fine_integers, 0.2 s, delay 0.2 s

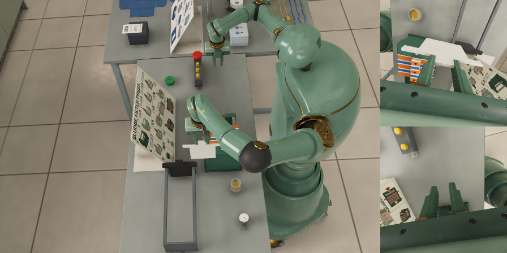R 359 -345 239, -1 -1 -100, -100 0 1, 20. L 450 152 337, 1 2 -100, 100 -1 1, 31. Base. Camera 423 969 1584, 5 -58 -81, -100 2 -7
35866,-34462,23948,22085,-22156,7,2040,44978,15196,33684,-22293,-22051,-305,3086,0,0,0

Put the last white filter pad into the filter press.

35870,-34452,23941,22092,-22163,-4,2040,40554,3930,32739,-22331,-22070,-189,28,-6,2,3
